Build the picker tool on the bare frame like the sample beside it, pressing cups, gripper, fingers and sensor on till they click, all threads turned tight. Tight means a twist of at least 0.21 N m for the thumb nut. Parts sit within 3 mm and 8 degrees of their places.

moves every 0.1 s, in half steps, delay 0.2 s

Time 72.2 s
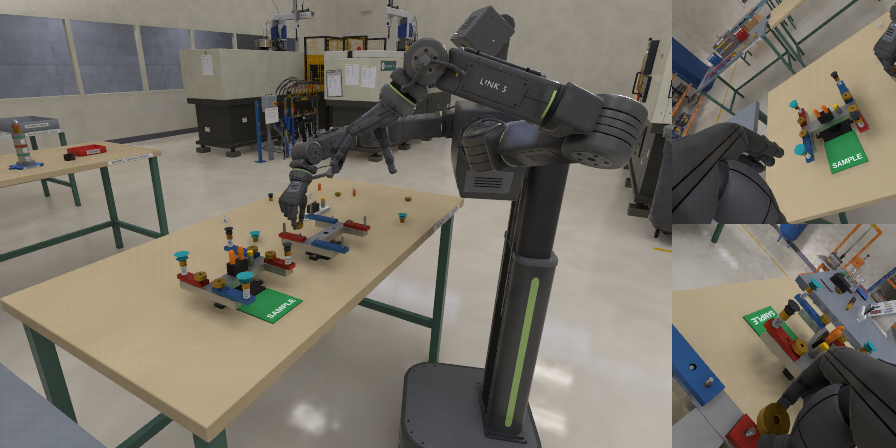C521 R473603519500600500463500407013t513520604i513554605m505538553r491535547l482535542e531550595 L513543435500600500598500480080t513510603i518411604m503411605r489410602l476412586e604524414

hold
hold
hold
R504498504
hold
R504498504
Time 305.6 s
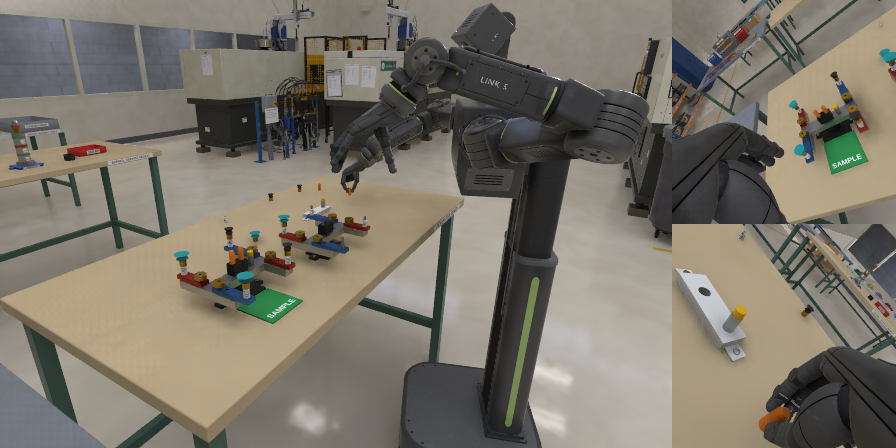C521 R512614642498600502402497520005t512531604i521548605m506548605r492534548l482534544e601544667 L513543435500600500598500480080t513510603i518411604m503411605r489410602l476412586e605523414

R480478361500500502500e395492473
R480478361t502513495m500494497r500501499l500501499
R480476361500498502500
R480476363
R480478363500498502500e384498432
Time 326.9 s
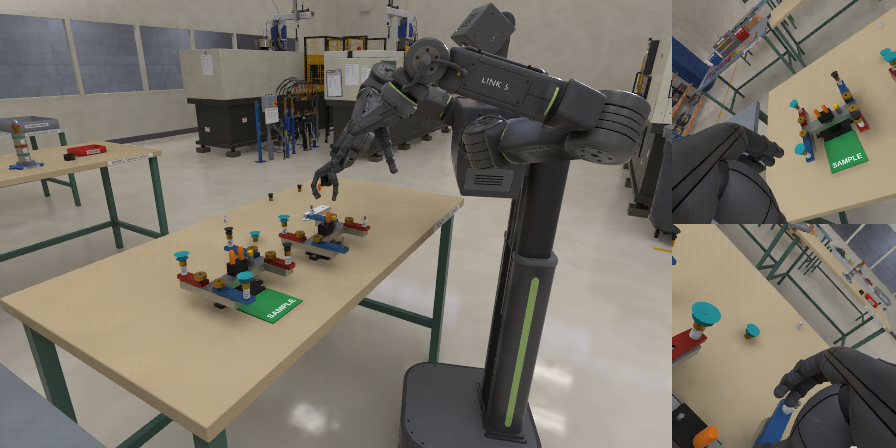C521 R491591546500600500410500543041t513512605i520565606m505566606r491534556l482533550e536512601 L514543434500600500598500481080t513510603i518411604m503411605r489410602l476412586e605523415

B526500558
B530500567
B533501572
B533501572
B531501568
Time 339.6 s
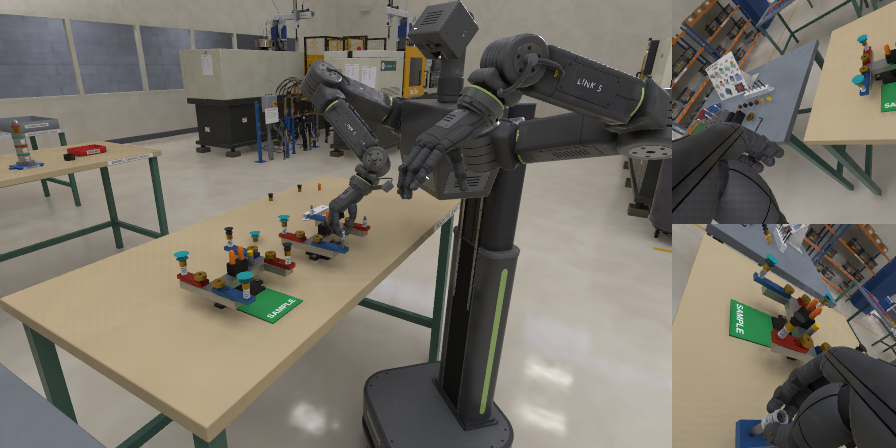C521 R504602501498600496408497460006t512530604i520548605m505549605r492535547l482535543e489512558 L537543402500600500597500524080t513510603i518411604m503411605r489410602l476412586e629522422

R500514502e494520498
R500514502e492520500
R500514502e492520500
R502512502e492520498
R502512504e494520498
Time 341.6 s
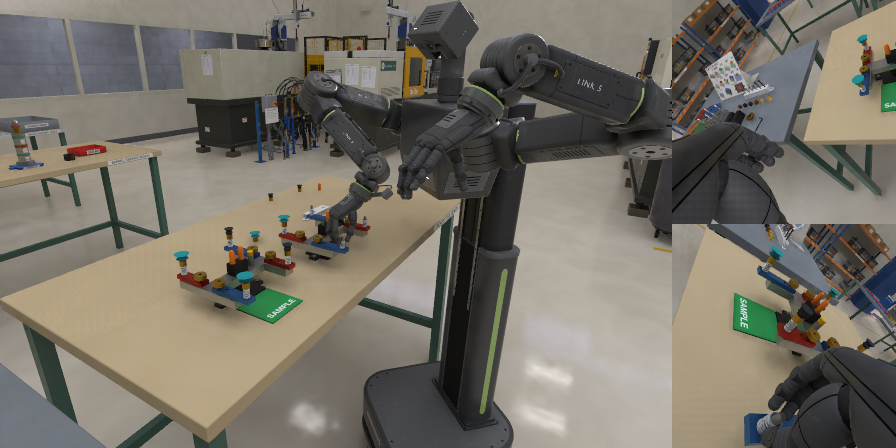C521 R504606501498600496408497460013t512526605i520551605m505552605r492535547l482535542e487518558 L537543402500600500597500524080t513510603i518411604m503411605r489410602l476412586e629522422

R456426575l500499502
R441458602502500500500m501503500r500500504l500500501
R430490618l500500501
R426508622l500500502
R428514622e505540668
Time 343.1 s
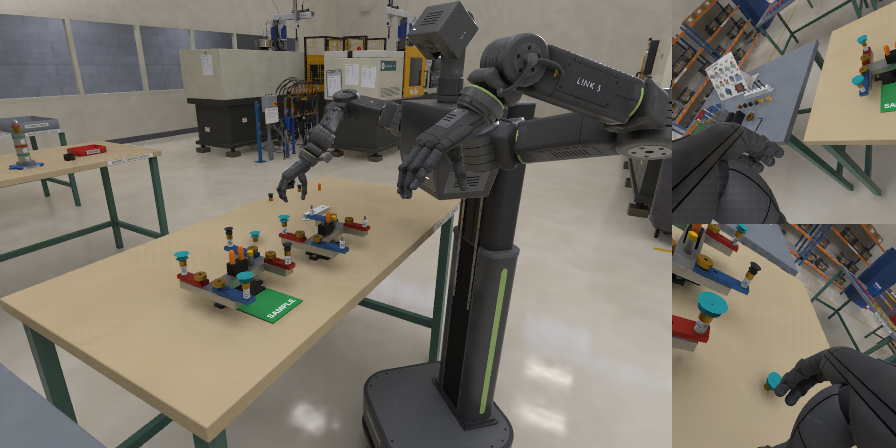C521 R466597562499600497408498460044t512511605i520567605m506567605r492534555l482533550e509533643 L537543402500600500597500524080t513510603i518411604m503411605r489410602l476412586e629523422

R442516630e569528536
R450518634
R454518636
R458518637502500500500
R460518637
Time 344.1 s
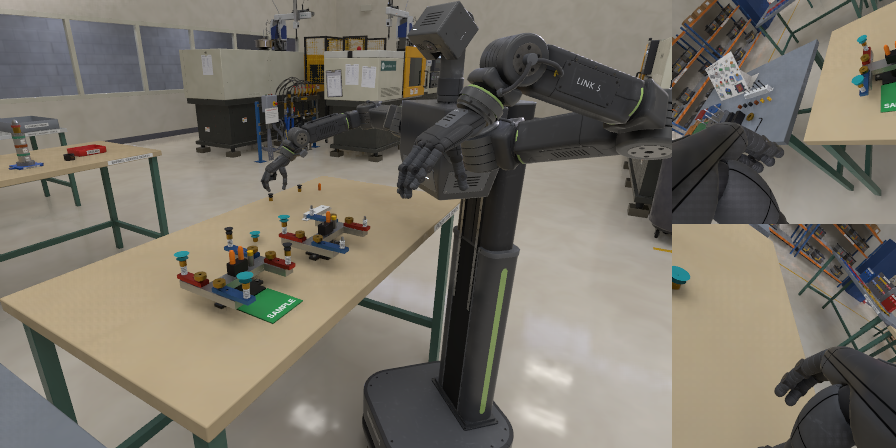C521 R443605620500600498408499460044t512511605i520567605m506567605r492534555l482533550e532544655 L537543402500600500597500524080t513510603i518411604m503411605r489410602l476412586e629523422

R460518635
R460522633502500500500
R462528627
R471538595
R482546557
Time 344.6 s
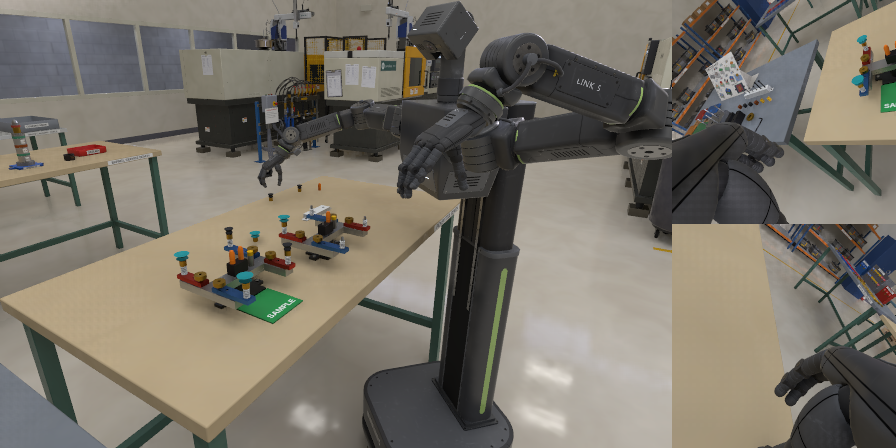C521 R435609649500600499408500460044t512511605i520567605m506567605r492534555l482533550e526543653 L537543402500600500597500524080t513510603i518411604m503411605r489410602l476412586e629523422

R491538524
R498522508
hold
hold
hold
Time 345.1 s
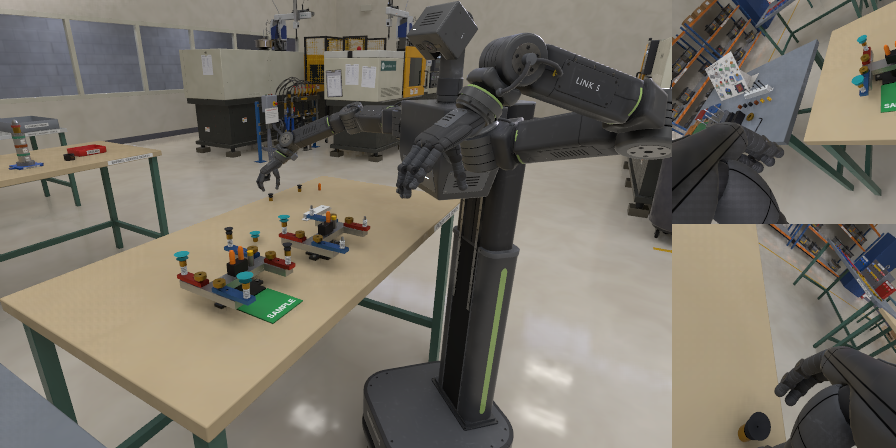C521 R431617659500600499408500460044t512511605i520567605m506567605r492534555l482533550e517546648 L537543402500600500597500524080t513510603i518411604m503411605r489410602l476412586e629523422

hold
hold
hold
R504498496
hold
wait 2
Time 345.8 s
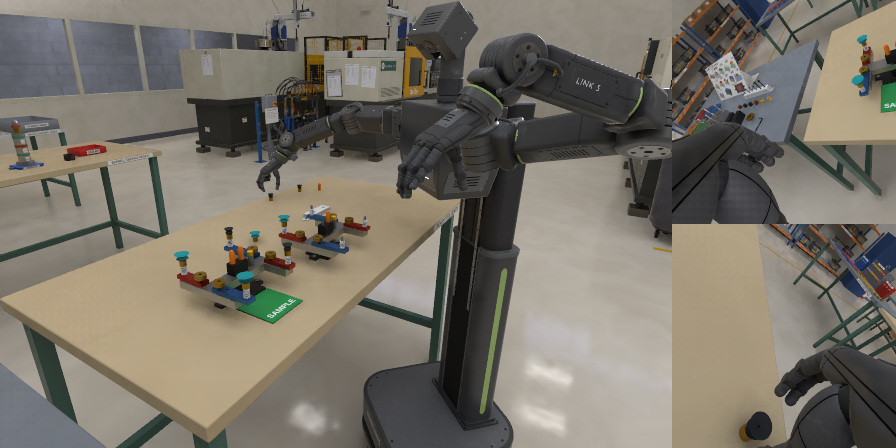C521 R432617659500600499408500460044t512511605i520567605m506567605r492534555l482533550e517546648 L537543402500600500597500524080t513510603i518411604m503411605r489410602l476412586e629523422

hold
R502514498t501505500i500495500m500495500
R502530498
R502542498t500505500i500495500m500495500
R502544500t500505500i500495500m500495500e490530490
R502538500t500505500i500495500m500495500
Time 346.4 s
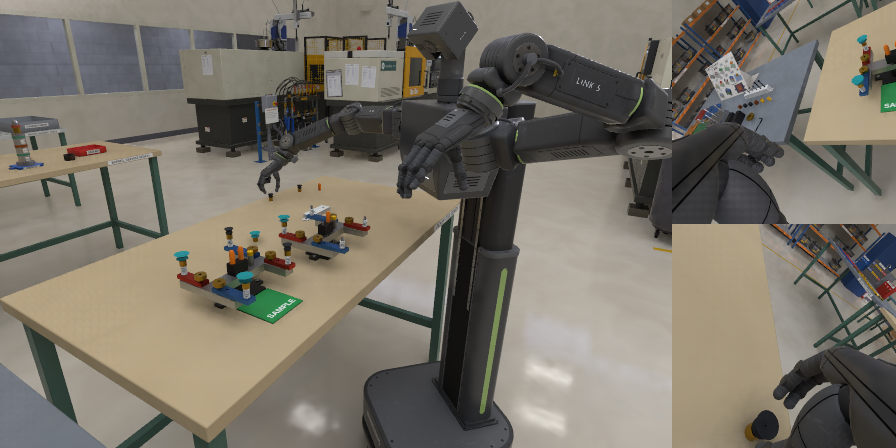C521 R432620659500600499408500460036t513515605i520563605m506563605r492534555l482533550e516546648 L537543402500600500597500524080t513510603i518411604m503411605r489410602l476412586e629523422

R502530502t500505500i500495500m500495500
R502516500t500505500i500494500m500495500
Rt500505500i500494500m500495500
Rt500505500i500494500m500495500
Rt500505500i500494500m500495500
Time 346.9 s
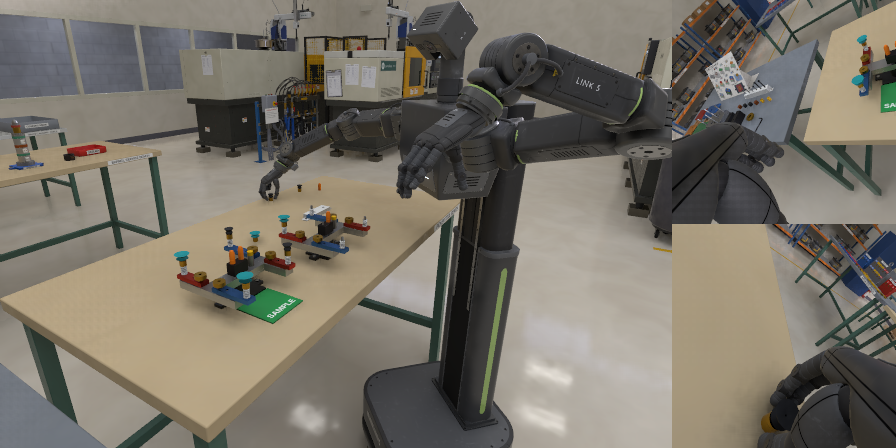C521 R432627659500600499408500460021t513522605i520555606m506556605r492534555l482533550e514551646 L537543402500600500597500524080t513510603i518411604m503411605r489410602l476412586e629523422

Rt500506500i500494500m500495500
Rt500506500i500494500m500495500
Rt500503499i500498499m500499499
Rt501508497i499496498m499497498
Rt501514495i499494497m499495497r500500498l500500498
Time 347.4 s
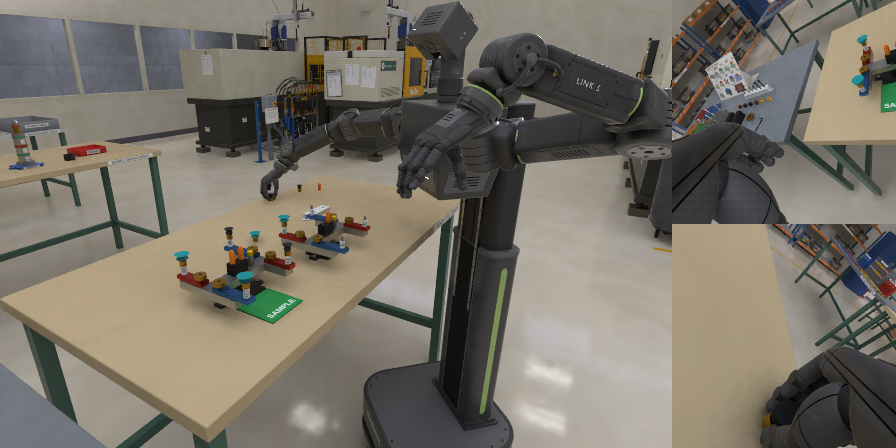C521 R432627659500600499408500460010t513526606i520548606m506549606r492534555l482533550e514551646 L537543402500600500597500524080t513510603i518411604m503411605r489410602l476412586e629523422

Rt501516494i498493497m499494497
R508486492500498500500t501514495i498492497r500500498l500500498
R515464476500492500500r500500498l500500498
R528450449500484500500t502513496r500500498
R545446419500474502500r500500498l500500498
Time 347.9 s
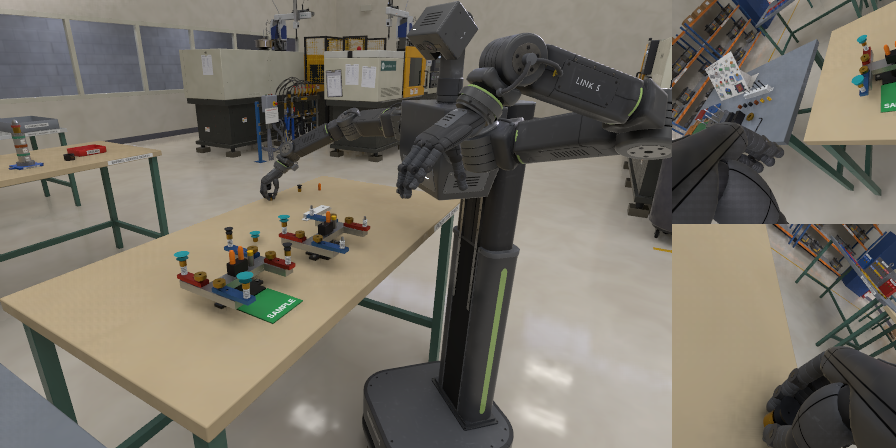C521 R432626658500600500409500460008t512528604i520548605m504549605r492534553l482533548e515551646 L537543402500600500597500524080t513510603i518411604m503411605r489410602l476412586e629523422

R559454394498466502500
R564460380498460500500r500500498l500501498
R566464376496458500500
R568466376496458500500r500500498l500501498
R568466376496458500500
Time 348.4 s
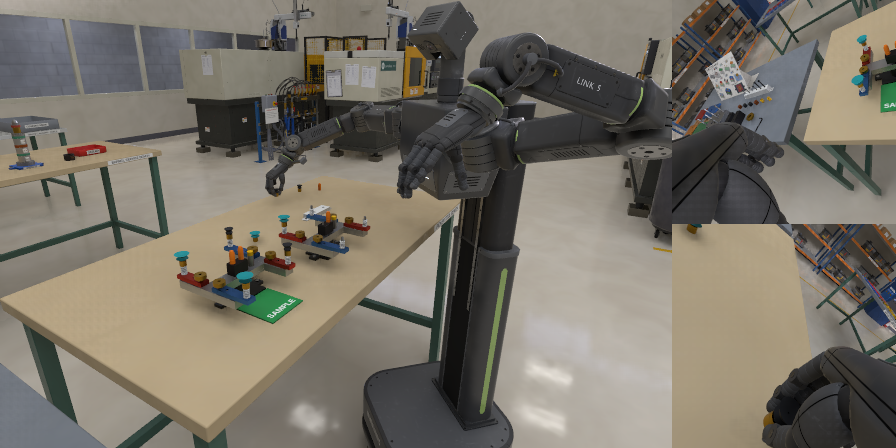C521 R442616639500600500419499442008t512528604i520548605m504549605r492534550l482534545e527545653 L537543402500600500597500524080t513510603i518411604m503411605r489410602l476412586e628523422

R568466374496458500500
R568466374498458500500r499501499l500501499
R568468374498460500500
R568468376496460500500
R568468376496458500500
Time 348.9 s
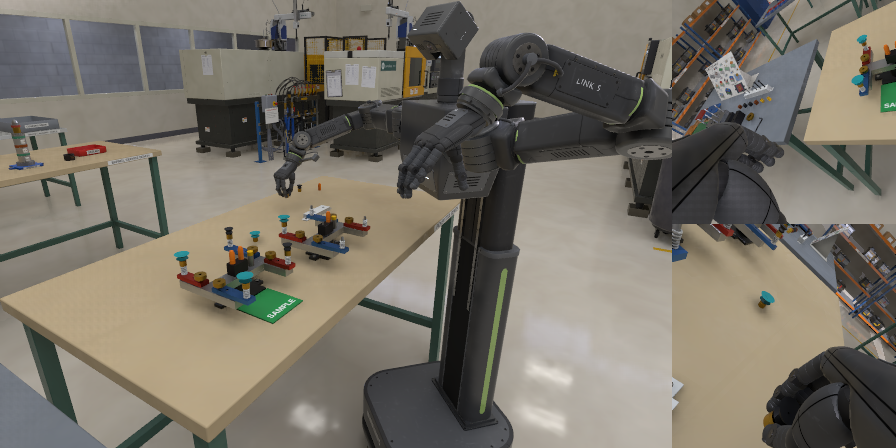C521 R454610616499600498437498422008t512528604i520548605m504549605r492534548l482535543e534544656 L537543402500600500597500524080t513510603i518411604m503411605r489410602l476412586e628523422

R568468376496458500500t501513496r500501499
R568468376498458498500
R568468374496458500500
R568468374496458500500
R562472386496462500500
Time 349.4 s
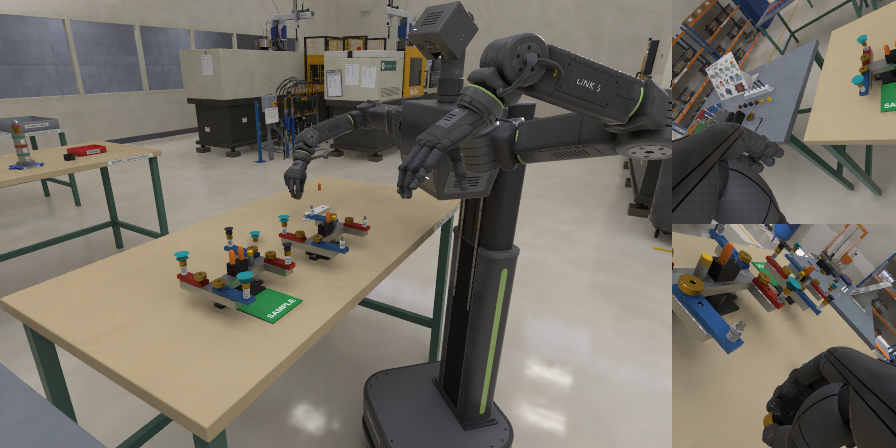C521 R469603587499600497465497406008t512528604i520548605m504549605r491536547l482535543e533543656 L537543402500600500597500524080t513510603i518411604m503411605r489410602l476412586e628523422

R553476406498468500500e449496478 Le500500500
R538484435498478500500
R521490465
hold
R504498498
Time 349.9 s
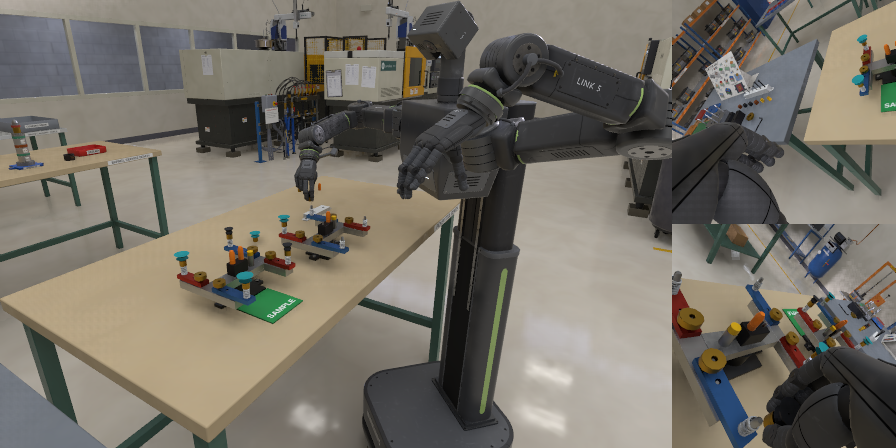C521 R479598567499600496487496401008t512528604i520548605m504549605r491536547l482535543e523543652 L537543402500600500597500524080t513510603i518411604m503411605r489410602l476412586e629523422

hold
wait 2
R502504502
R502508502500500502500
R502512504
R502514504500500504500
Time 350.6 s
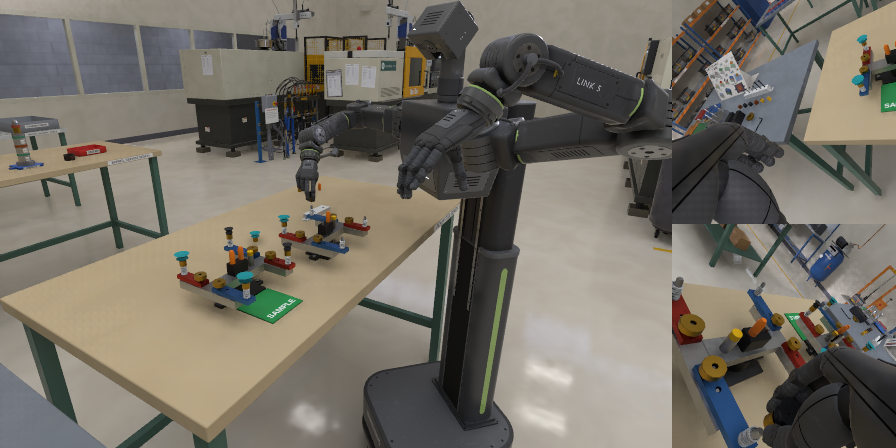C521 R480598566500600495488495401008t512528604i520548605m504549605r491536547l482535543e522543651 L537543402500600500597500524080t513510603i518411604m503411605r489410602l476412586e629523422

R502514504
R502514502
R500514502
R500514500
R500514500
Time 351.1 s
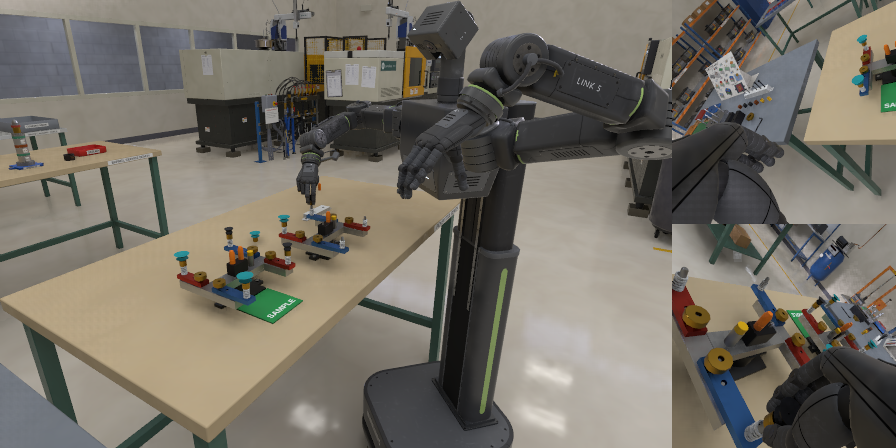C521 R480601567498600495488495401008t512528604i520548605m504549605r491536547l482535543e522544652 L537543402500600500597500524080t513510603i518411604m503411605r489410602l476412586e629523422

R502512500i498491497m501494498r500501500
hold
hold
hold
hold
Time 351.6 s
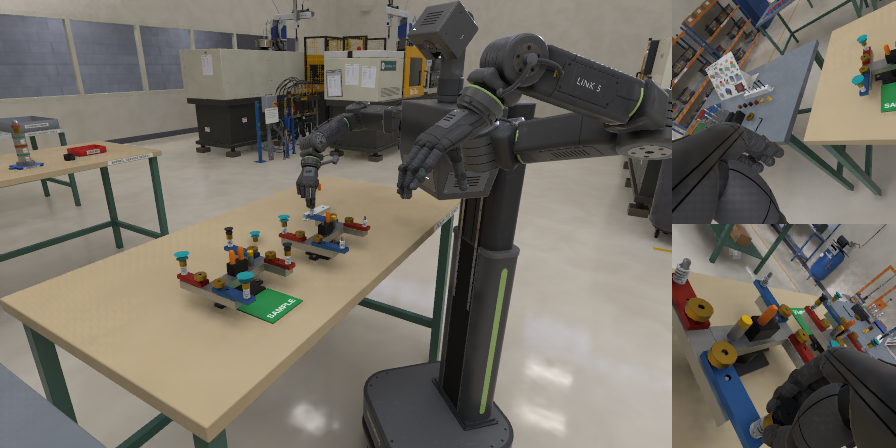C521 R480604566498600495489495401008t512528604i520548606m506549605r492536547l482535543e522544651 L537543402500600500597500524080t513510603i518411604m503411605r489410602l476412586e629523422

hold
R502500502
hold
hold
Rt501508498i499495498m500497499
Rt500501500i500499500m500499500
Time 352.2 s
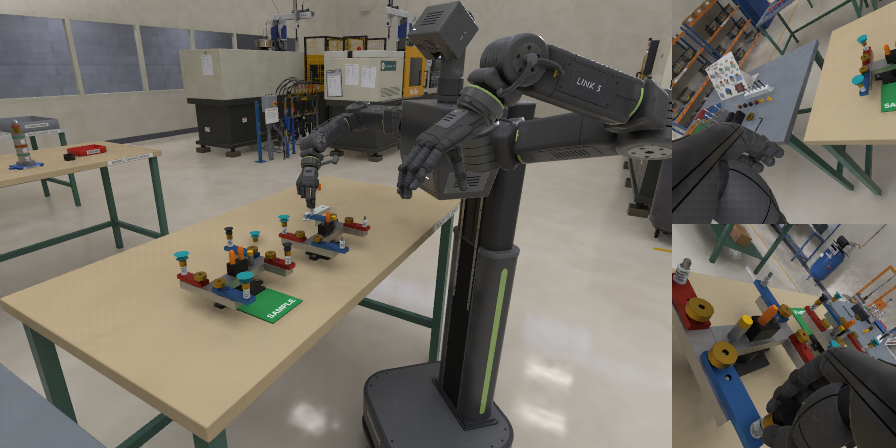C521 R480604567498600495489495401008t512528604i520548605m506549605r492536547l482535543e522544651 L537543402500600500597500524080t513510603i518411604m503411605r489410602l476412586e629523422

Rt500499500i500501500m500501500
Rt500499500i500502500m500502500
Rt500498500i500502500m500502500
Rt500498500i500503500m500503500
Rt501493500i500509500m500507500r500500501l500499501
Rt501488500i500514500m500512500r500498505l500498504
Ri500513500m500511500r500499503l500499503
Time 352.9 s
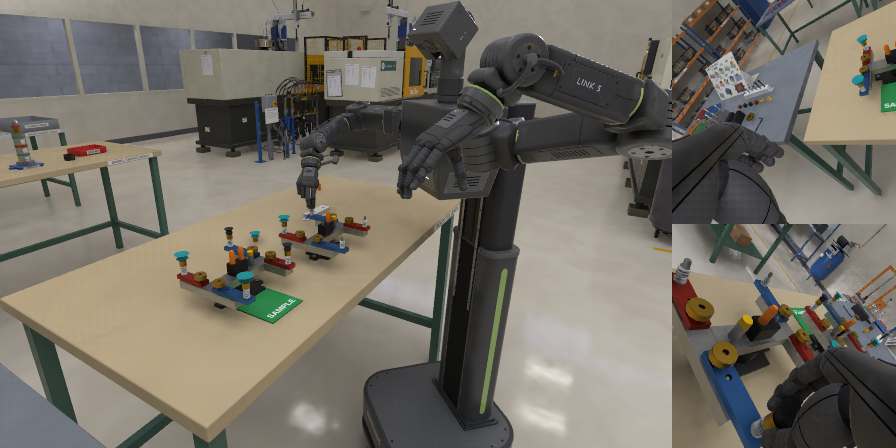C521 R480604567498600495489495401014t512525605i520550606m506552606r492536547l482535543e522544651 L537543402500600500597500524080t513510603i518411604m503411605r489410602l476412586e629523422

Rm499507500r500499505l501499505
Rr500500503
Rr500500502
Rr500500502l500500501
Rl500500501
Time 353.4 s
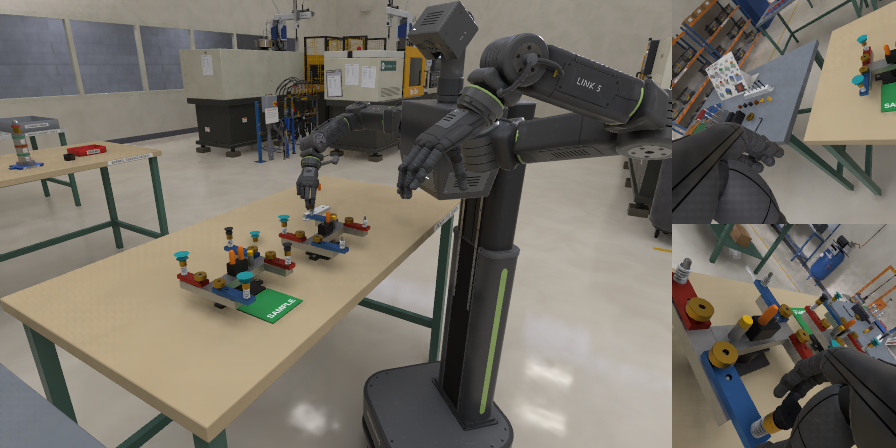C521 R480604567498600495488495401039t512513605i520566606m505565606r492535552l482533547e522544651 L537543402500600500597500524080t513510603i518411604m503411605r489410602l476412586e629523422

R500490502502500500500
R500470502504500498500r500499501
R498454498506500498500
R498450494508500498500
R498462488506500498500
R495478478504500498500
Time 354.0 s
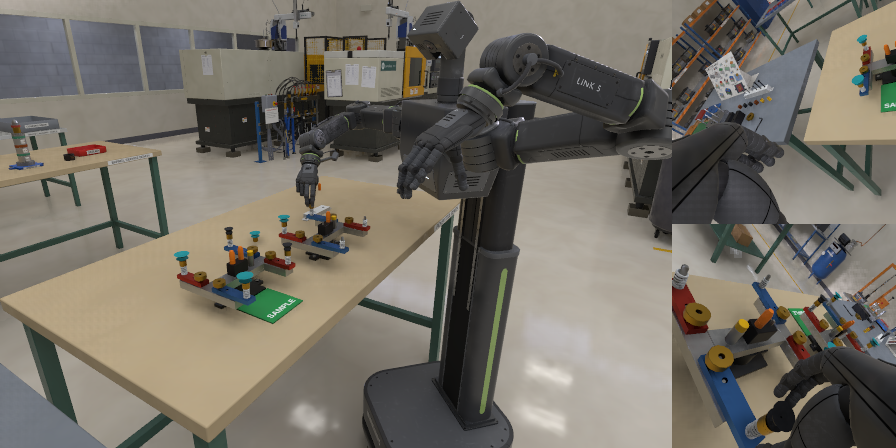C521 R480601567499600496488496401041t512512605i520566606m505565606r492534555l482533550e522543651 L537543402500600500597500524080t513510603i518411604m503411605r489410602l476412586e629523422

R495492470
R495500464
R495504470
R497502480
hold
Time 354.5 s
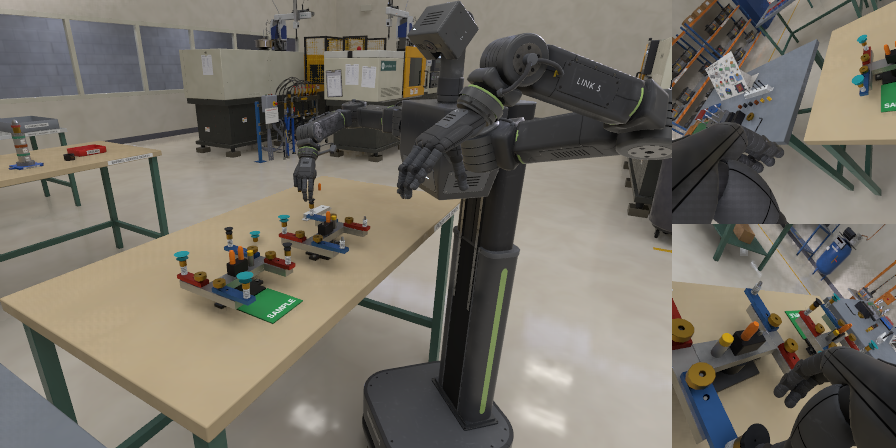C521 R478595562500600500488500401041t512512605i520566606m505566606r492534555l482533550e516542648 L537543402500600500597500524080t513510603i518411604m503411605r489410602l476412586e629523422

hold
hold
R502500502
R502504502
R502510502
R502514502
